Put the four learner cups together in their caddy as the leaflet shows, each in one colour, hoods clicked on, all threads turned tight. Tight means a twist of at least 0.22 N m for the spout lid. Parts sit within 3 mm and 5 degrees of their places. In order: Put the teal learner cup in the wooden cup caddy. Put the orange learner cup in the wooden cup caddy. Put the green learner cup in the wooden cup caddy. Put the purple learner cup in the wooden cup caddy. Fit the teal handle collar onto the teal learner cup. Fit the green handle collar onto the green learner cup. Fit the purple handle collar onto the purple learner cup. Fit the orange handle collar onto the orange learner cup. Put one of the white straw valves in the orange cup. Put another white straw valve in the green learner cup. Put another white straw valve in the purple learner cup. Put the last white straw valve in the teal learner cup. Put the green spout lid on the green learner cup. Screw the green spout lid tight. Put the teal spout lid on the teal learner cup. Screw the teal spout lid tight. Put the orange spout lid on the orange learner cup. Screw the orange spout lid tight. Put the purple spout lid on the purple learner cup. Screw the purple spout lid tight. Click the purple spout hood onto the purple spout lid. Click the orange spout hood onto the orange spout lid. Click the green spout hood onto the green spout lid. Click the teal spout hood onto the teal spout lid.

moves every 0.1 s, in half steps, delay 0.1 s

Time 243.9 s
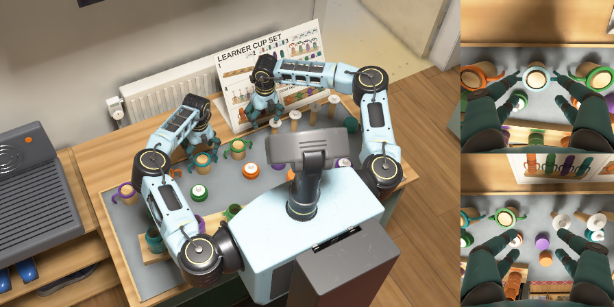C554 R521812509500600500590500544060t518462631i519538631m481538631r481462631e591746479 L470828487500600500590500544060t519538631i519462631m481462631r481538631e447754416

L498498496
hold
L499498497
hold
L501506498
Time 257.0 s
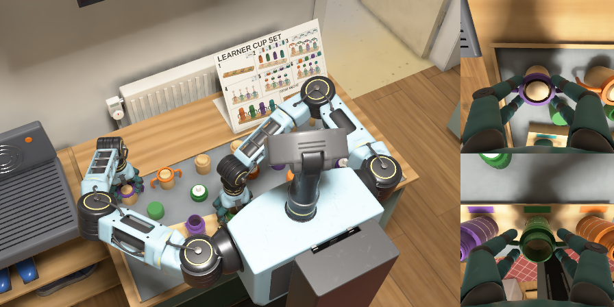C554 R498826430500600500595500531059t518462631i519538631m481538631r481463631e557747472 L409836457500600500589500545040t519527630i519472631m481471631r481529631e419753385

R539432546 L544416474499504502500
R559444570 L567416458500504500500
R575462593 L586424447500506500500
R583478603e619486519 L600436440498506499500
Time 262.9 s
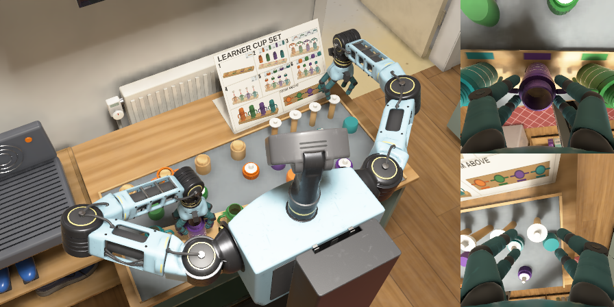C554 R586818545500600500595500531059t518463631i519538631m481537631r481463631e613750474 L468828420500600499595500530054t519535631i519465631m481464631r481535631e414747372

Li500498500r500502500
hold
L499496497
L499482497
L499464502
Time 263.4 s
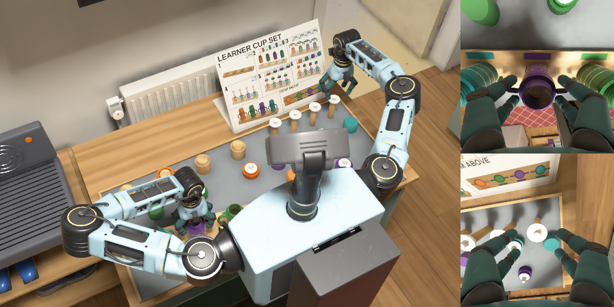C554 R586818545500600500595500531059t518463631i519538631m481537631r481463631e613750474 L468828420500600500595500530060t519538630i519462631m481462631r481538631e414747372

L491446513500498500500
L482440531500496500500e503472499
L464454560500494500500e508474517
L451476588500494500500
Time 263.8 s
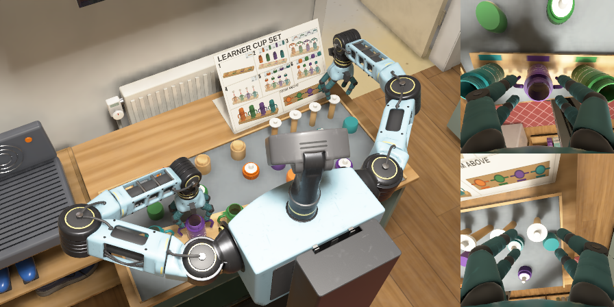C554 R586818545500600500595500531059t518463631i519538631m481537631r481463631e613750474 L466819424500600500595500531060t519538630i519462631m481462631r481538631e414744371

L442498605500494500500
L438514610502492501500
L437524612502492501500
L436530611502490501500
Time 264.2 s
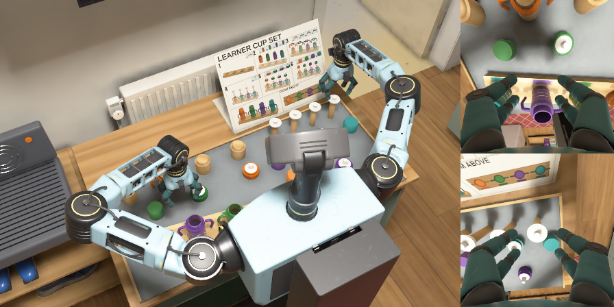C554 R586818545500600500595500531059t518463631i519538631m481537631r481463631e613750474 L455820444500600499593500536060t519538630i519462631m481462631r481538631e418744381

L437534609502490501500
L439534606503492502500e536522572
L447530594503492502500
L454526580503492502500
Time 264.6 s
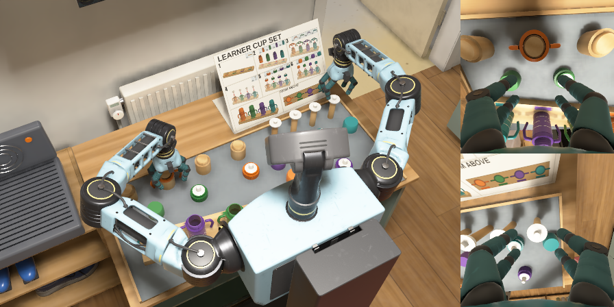C554 R586818545500600500595500531059t518463631i519538631m481537631r481463631e613750474 L444825463500600498591500541060t519538630i519462631m481462631r481538631e423748393

L464520560
L474514543504494501500
L484508523
L492504509503498502500
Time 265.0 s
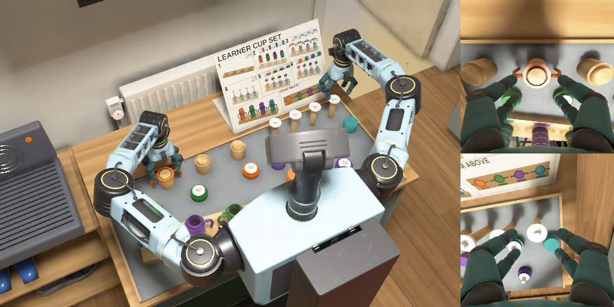C554 R586818545500600500595500531059t518463631i519538631m481537631r481463631e613750474 L439828472501600499590500544060t519538630i519462631m481462631r481538631e427751399

hold
hold
hold
L499512497
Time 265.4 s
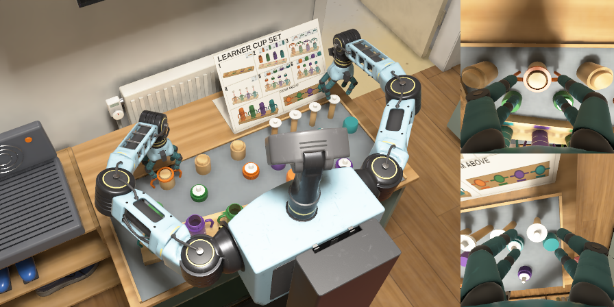C554 R586818545500600500595500531059t518463631i519538631m481537631r481463631e613750474 L439828472500600500590500544060t519538630i519462631m481462631r481538631e428751399

L499524497
L499540497
L499546497
L499542497
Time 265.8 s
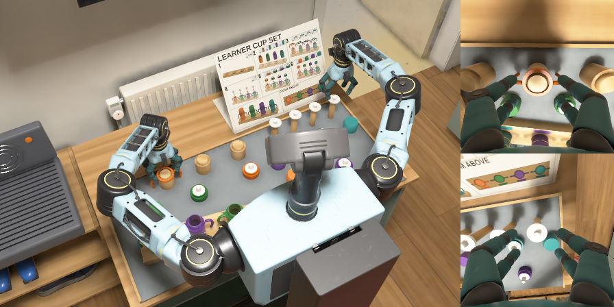C554 R586818545500600500595500531059t518463631i519538631m481537631r481463631e613750474 L439833472500600500590500544060t519538630i519462631m481462631r481538631e428753400

L499534497
L499520497
hold
hold
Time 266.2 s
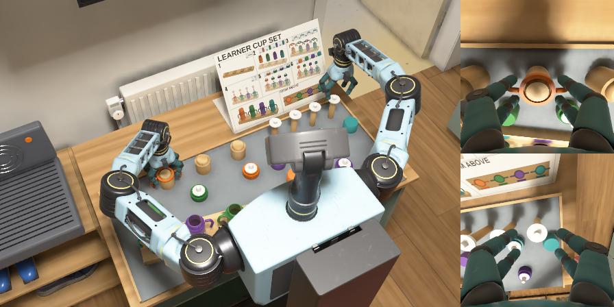C554 R586818545500600500595500531059t518463631i519538631m481537631r481463631e613750474 L439838472500600500590500544060t519538630i519462631m481462631r481538631e429756401

hold
Lt499494500i500506500m500506500r500494500
Lt499488500i500512500m500512500r500488500
Lt500488500i500512500m500512500r500488500
Lt500489500i500512500m500512500r500488500
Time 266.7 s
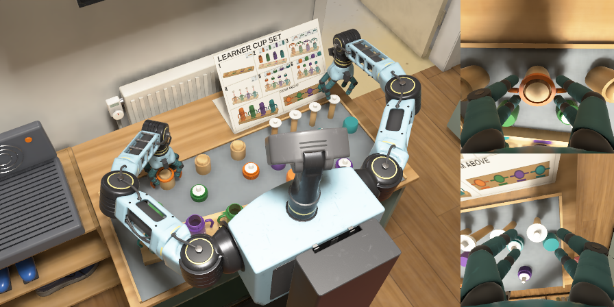C554 R586818545500600500595500531059t518463631i519538631m481537631r481463631e613750474 L439839472500600500590500544051t519533631i519466631m481466631r481534631e429756401

Lt500499500i500503500m500505500r500496500
Lt500494498i500511497m500513497r500489497
Lt500489497i500519495m500520494r500481495
Lm500520494r500481494
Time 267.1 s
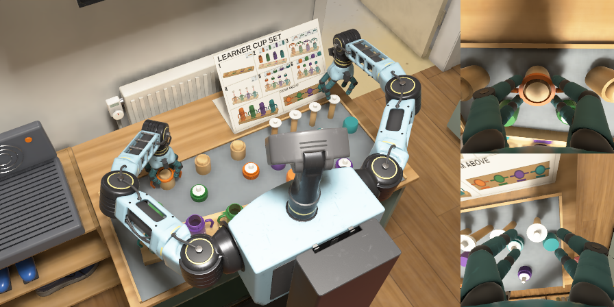C554 R586818545500600500595500531059t518463631i519538631m481537631r481463631e613750474 L439839472500600500590500544041t519529631i519471631m481470631r481529631e429756401

L499496497
L499480497
L499460497i500516495
L502432497
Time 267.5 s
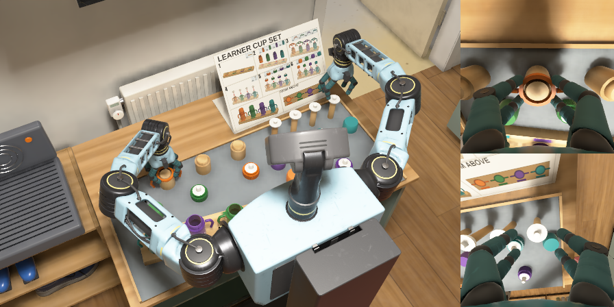C554 R586818545500600500595500531059t518463631i519538631m481537631r481463631e613750474 L439837472500600500590500544040t519528630i519472631m481471631r481529631e429756401

L511412495501502498500
L534406484
L564412473500504500500
L592428463500504500500e498456492
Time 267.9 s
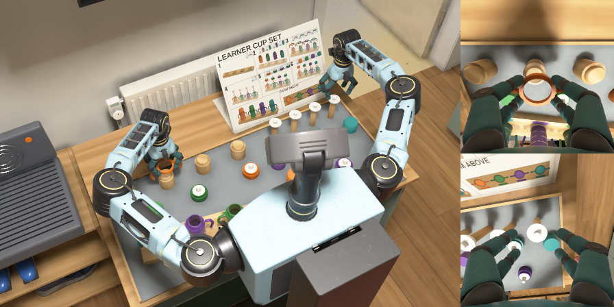C554 R586818545500600500595500531059t518463631i519538631m481537631r481463631e613750474 L442823471500600501590500544040t519528630i519472630m481471631r481529631e427749398

L609444455498506499500e506458499
L619460452
L624470451498506499500
L627476450498506499500
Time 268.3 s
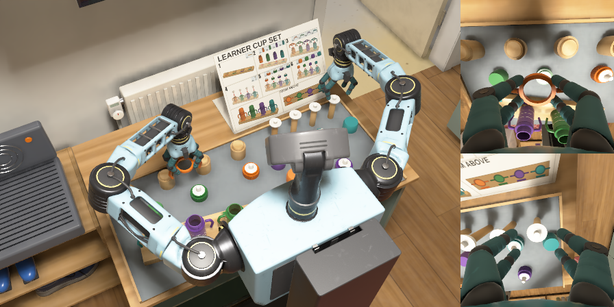C554 R586818545500600500595500531059t518463631i519538631m481537631r481463631e613751474 L463813463500600501591500541040t519528630i519472630m481471631r481529631e427741397

L628478448498506499500
L628480448498506499500
L628480448498506499500
L628482448498506499500
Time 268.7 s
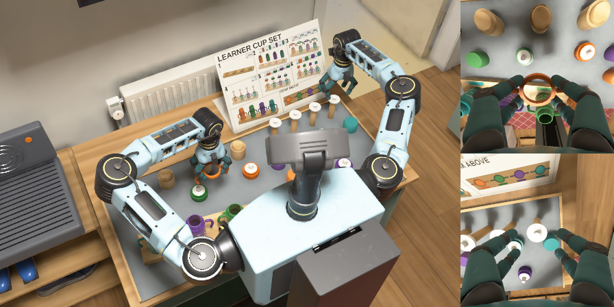C554 R586818545500600500595500531059t518463631i519538631m481537631r481463631e613750474 L485809455499600501593500537040t519528630i519472630m481471631r481529631e432737402

L628482448498506499500
L628484448498506499500
L627488450499506497500
L624498451499506497500e576488548
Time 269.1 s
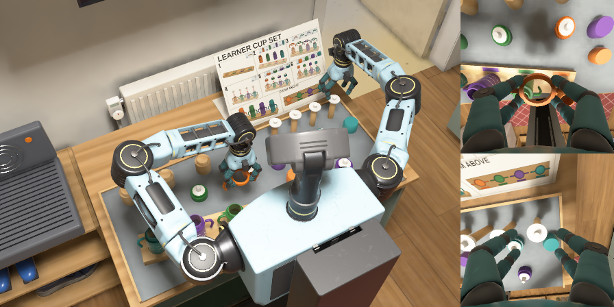C554 R586818545500600500595500531059t518463631i519538631m481537631r481463631e613750474 L504807448499600500594501535040t519528630i519472630m481471631r481529631e439735408

L619512452
L597532459501504498500
L570548470501504498500
L540552483501504498500
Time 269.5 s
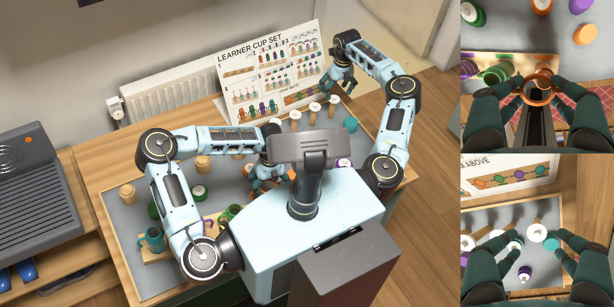C554 R586818545500600500595500531059t518463631i519538631m481537631r481463631e613750474 L525811440499600500595501532040t519528630i519472630m481471631r481529631e455735417

L518546491499504497500
L505528496
L501514496
Li501516496m501518495r501482495
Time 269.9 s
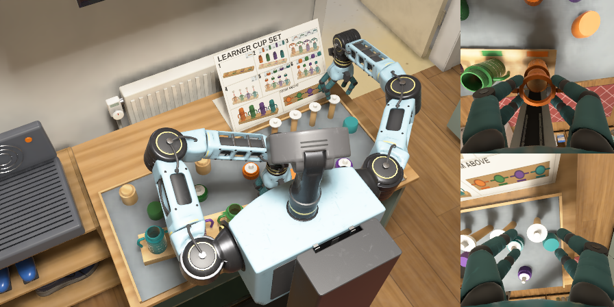C554 R586818545500600500595500531059t518463631i519538631m481537631r481463631e613750474 L527817439500600500595500530040t519528630i519472630m481471631r481529631e457738419

hold
Li501516496m501518495r501482495
Li501516496m501518495r501482495
L498506499i501516496m501518495r501482495
L497518498500502500500i501516496m501518495r501482495
R499504497 L498528496i501516496m501518495r501482495
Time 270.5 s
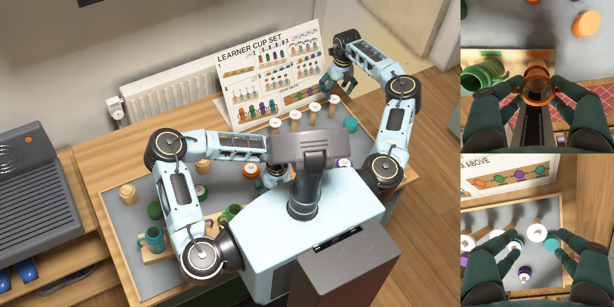C554 R586818545500600500595500531059t518463631i519538631m481537631r481463631e613750474 L527818439500600500595500530040t519528630i519472630m481471631r481529631e457739419

R499514497 L498532496i501516496m501518495r501482495
R499528497 L499534497i502516496m502518495r502482495
R499540497 L499532497i502516496m502518495r502482495
R499544497 L499530497i502516496m502518495r502482495
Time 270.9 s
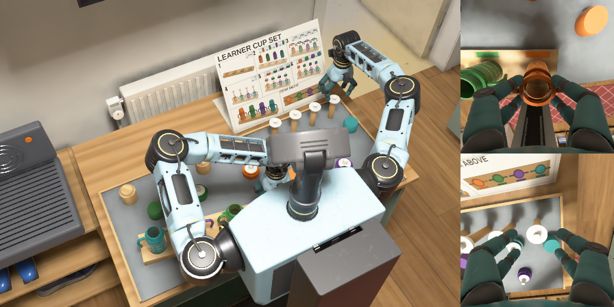C554 R586821545500600500595500531059t518463631i519538631m481537631r481463631e612752474 L527823439500600500596500529040t519528630i519472630m481471631r481529631e458741420

R499538497 L499528497i502516496m502518495r502482495
R498526496 L499522497i502516496m502518495r502482495
Li502516496m502518495r502482495
Li502516496m502518495r502482495
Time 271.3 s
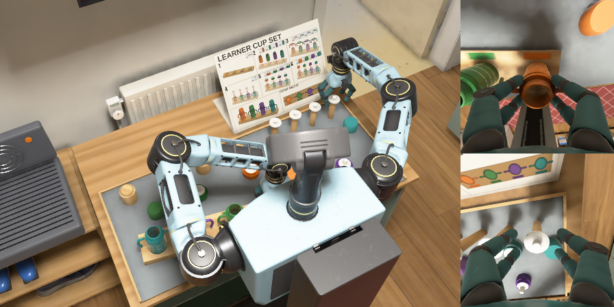C554 R586827545500600500595500531059t518463631i519538631m481537631r481463631e611754474 L527828439500600500596500529040t519528630i519472630m481471631r481529631e459743421

Lt499490498i502516496m502518495r502482495
Li502516496m502518495r502482495
Li502516496m502518495r502482495
Rt500506500i500494500m500494500r500506500 Lt499492498i501512497m501514496r501486496
Rt500512500i500488500m500488500r500512500 Lt500497499i501504499m501505499r501495499
Rt500512500i500488500m500488500r500512500 Lt500501500i500499500m500499500r500501500
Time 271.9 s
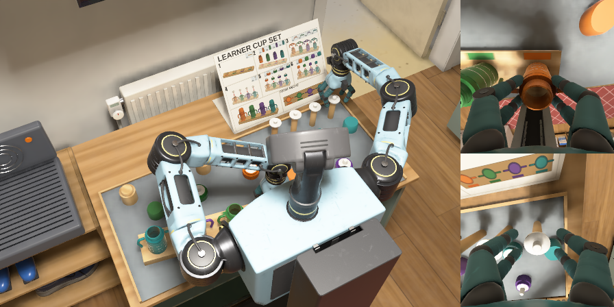C554 R586828545500600500595500531054t518465631i519535631m481535631r481466631e611754474 L527828439500600500596500529040t519528630i519472630m481471631r481529631e459743421

Rt500512500i500488500m500488500r500513500 Lt500503500i500497500m500497500r500503500
Rt500512500i500488500m500488500r500512500 Lt500505500i500495500m500495500r500505500
Rt500505500i500490500m500494500r500506500 Lt500509500i500491500m500492500r500508500
Rt500505500i500495500r500505500 Li500491500r500507500
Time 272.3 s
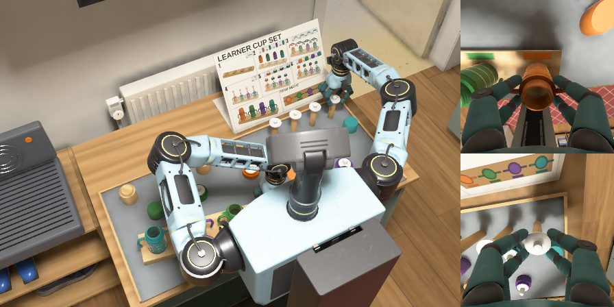C554 R586828545500600500595500531025t518480631i519522631m481522632r481480632e611754474 L527828439500600500596500529048t519533630i519468630m481467631r481533631e459743421

Rt500503499i500497499m500495498r500505498 Lt500504500i500495500m500496500r500504500
Rt500506498i500493497m500490497r500511496
Ri500492497r500510496 Lt500500501
R499496497 L498496499i500500501
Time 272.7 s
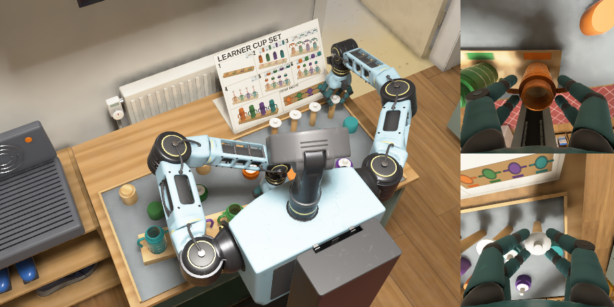C554 R586828545500600500595500531023t518481631i519521631m481521631r481481631e611754474 L527828439500600500596500529060t519538630i519462630m481462631r481538631e459743421

R499478497r500508497 L499480497
R499456497 L497462498
R501426496 L482438502
R499402494 L460426509
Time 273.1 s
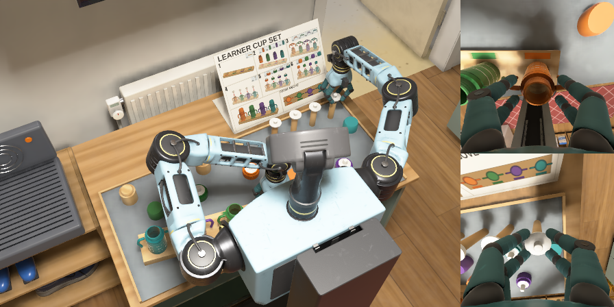C554 R586822545499600500595500531023t519482631i519521631m481521631r481481631e612752474 L526823439500600500596500529060t519538631i519462631m481462631r481538631e457741420

R495384489 L427428519
R487382479 L400440527
R473398451498500499500 L380456533
R457420421 L371468534
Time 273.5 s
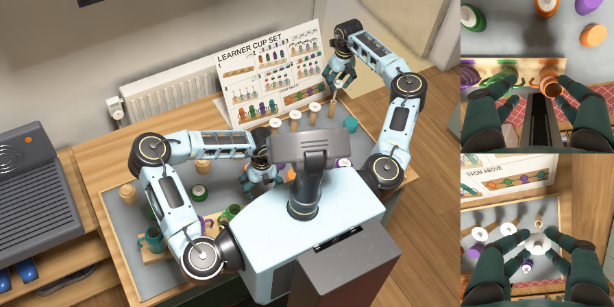C554 R585805543499600501595500531023t519482631i519521631m481521631r481481631e615747473 L514813443501600500596499529060t519538631i519462631m481462631r481538631e448737415

R443446395e550478468 L369478535
R437466381 L369484535
R433484374 L366488535
R432492371 L366488535e452500446
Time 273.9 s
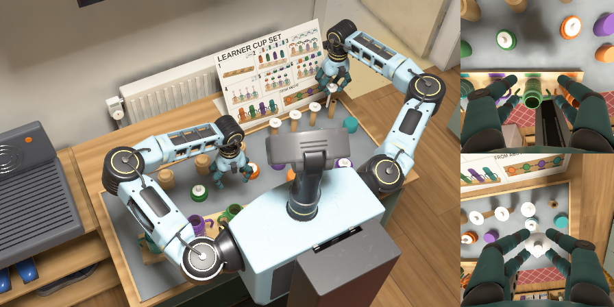C554 R574796524500600501595499531023t519482631i519521631m481521631r481481631e625743466 L490809450501600500596499529060t519538631i519462631m481462631r481538631e432736402

R431496372 L366490535
R431498372 L367488537
R430498371 L366488535501500503500
R431500370 L365488537
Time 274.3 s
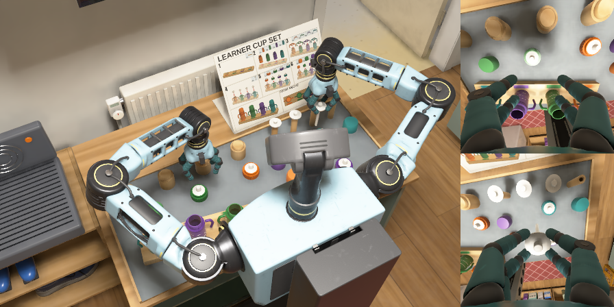C554 R562795503500600501595499531023t519482631i519521631m481521631r481481631e628743464 L467807457501600500596499529060t519538631i519462631m481462631r481538631e425737394

R431498370e486482507 L365488537
R432500371e477480513 L366490535
R431500372 L369490535
R431500372 L372490533
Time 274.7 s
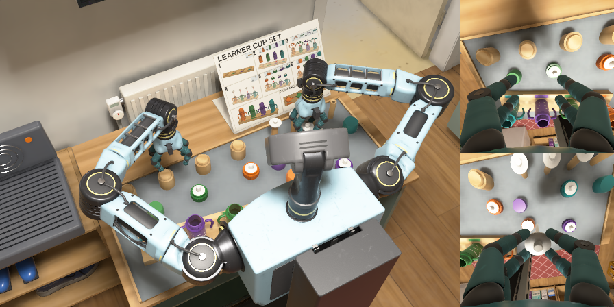C554 R550795481500600501595499531023t519482631i519521631m481521631r481481631e625740465 L444805463501600500596499529060t519538631i519462631m481462631r481538631e423739390

R431500372 L385490532
R432500371497502501500 L400490527
R432500371e414462532 L425492519
R435500375e400458527 L445494514
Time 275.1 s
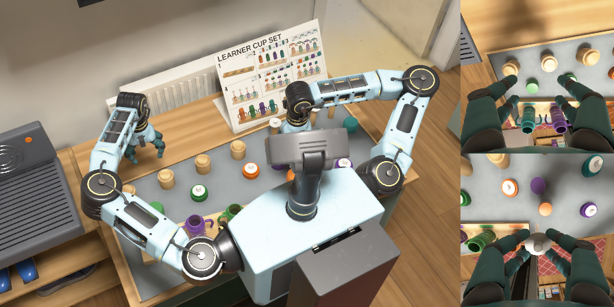C554 R539795460501600501595499530023t519482631i519521631m481521631r481481631e614735471 L426803468501600500596499529060t519538631i519462631m481462631r481538631e424741392

R441500386 L468498508
R450500402i500492497r500507498
R462500424
R473500443 L501498498
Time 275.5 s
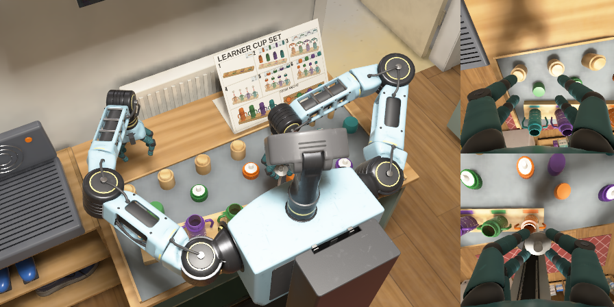C554 R529795443501600501595499530023t519482631i519520631m481521631r481481631e598729474 L422803470500600500596500529060t519538631i519462631m481462631r481538631e424742393

R484500466
hold
hold
hold
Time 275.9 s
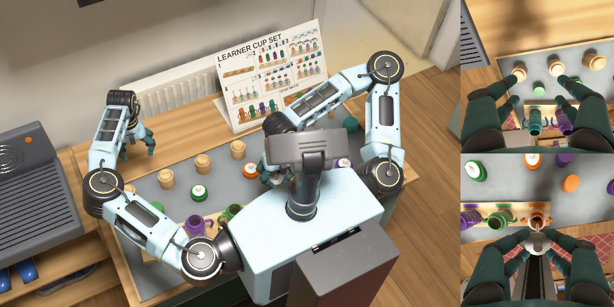C554 R527795439500600500595499530023t519482631i519520630m481520631r481481631e594728474 L422803470500600500596500529060t519538631i519462631m481462631r481538631e424741393

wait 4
L504498498
hold
hold
hold
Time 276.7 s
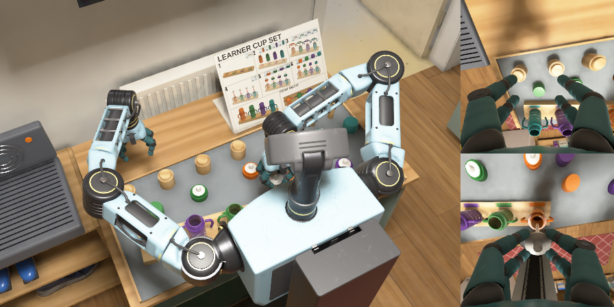C554 R527795439500600500595500530023t519482631i519520630m481520631r481481631e594728474 L422803470500600500596500529060t519538631i519462631m481462631r481538631e424741393

R499516497
R499536497
R501562498
R500582500
R501590498e478534512
